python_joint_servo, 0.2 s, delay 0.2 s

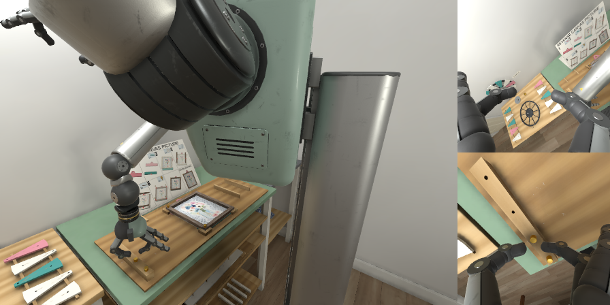R joints 71 10 -114 87 -63 -19 -54, 425 -23 59, 1 -2 -100, -76 -65 0, 21, tips 0 -20 129, 23 103 129, 0 18 131, -23 100 131. L joints 146 33 -99 128 -62 2 -146, 499 14 666, 68 -35 -65, -73 -45 -52, 53, tips 0 36 132, 23 -103 129, 0 -34 134, -23 -102 129. Torso joints 915. Base. Camera -32 434 611, 28 -91 -32, -95 -30 2
right.servo_j([1.231, 0.174, -1.981, 1.511, -1.092, -0.325, -0.939])
right.gripper.move(0.021)
right.move_thumb(0.000, -0.020, 0.129)
right.move_index(0.023, 0.103, 0.129)
right.move_middle(0.000, 0.018, 0.131)
right.move_ring(-0.023, 0.100, 0.131)
left.servo_j([2.549, 0.582, -1.728, 2.238, -1.083, 0.039, -2.543])
left.gripper.move(0.053)
left.move_thumb(0.000, 0.036, 0.132)
left.move_index(0.023, -0.103, 0.129)
left.move_middle(0.000, -0.034, 0.134)
left.move_ring(-0.023, -0.102, 0.129)
torso.move(0.915)
base.move(0.000, 0.000, 0.000)

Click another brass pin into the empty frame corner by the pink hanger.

right.servo_j([1.213, 0.173, -1.988, 1.485, -1.069, -0.321, -0.964])
right.gripper.move(0.017)
right.move_thumb(0.000, -0.018, 0.128)
right.move_index(0.023, 0.101, 0.130)
right.move_middle(0.000, 0.015, 0.129)
right.move_ring(-0.023, 0.101, 0.130)
left.move_index(0.023, -0.102, 0.130)
left.move_middle(0.000, -0.035, 0.134)
